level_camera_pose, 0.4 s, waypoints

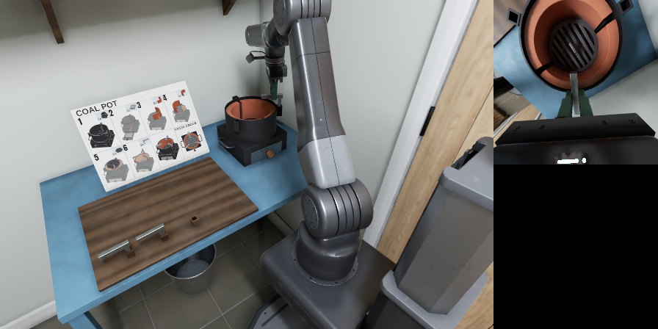R 88 486 1030, 0 100 0, -6 0 100, 12. Base. Camera 1473, -2 62 78, 100 3 0
R522622507500600500494500600012 B500500500

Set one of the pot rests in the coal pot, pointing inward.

R522624507500600500494500600000
